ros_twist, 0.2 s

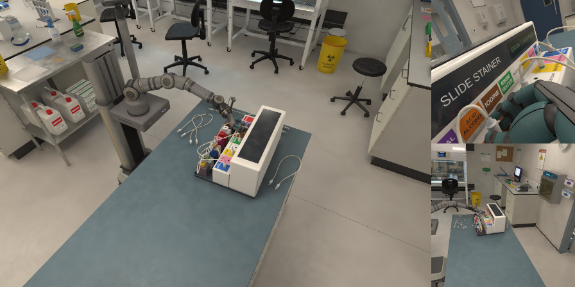R 796 59 1000, 87 25 -41, 26 -96 -3, 12, tips 13 27 105, 21 52 106, 6 51 105. Base. Camera 1166 -936 1977, -34 60 -72, 88 48 -1

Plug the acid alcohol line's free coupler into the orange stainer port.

twist: {linear: {x: 0.000, y: 0.000, z: 0.000}, angular: {x: 0.00, y: 0.00, z: 0.00}}
gripper: {position: 0.021}
thumb: {thumb_x: 0.000, thumb_y: -0.019, thumb_z: 0.000}
index: {index_x: 0.000, index_y: 0.019, index_z: 0.000}
middle: {middle_x: 0.000, middle_y: 0.016, middle_z: 0.000}
cmd_vel: {linear: {x: 0.000, y: 0.000}, angular: {z: 0.00}}
